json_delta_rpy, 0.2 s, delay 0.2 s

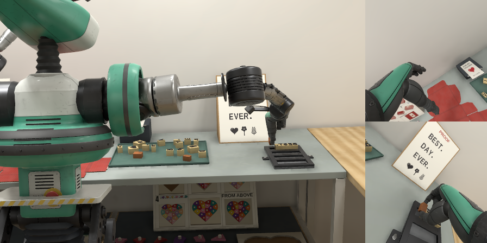R 479 -656 53, 24 -4 -97, 97 0 24, 11, tips 15 28 124, 16 64 125, 7 45 63, -10 42 56, -22 41 51. L 587 51 401, 0 0 -100, -100 0 0, 96, tips 15 12 123, 21 -106 124, 4 -106 125, -13 -107 122, -28 -104 102. Base. Camera -1196 -367 551, 97 2 -25, 1 -100 -4

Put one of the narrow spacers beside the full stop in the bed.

{"right": {"position": {"x": -0.4, "y": -3.5, "z": -5.7}, "grip": 0.00}}
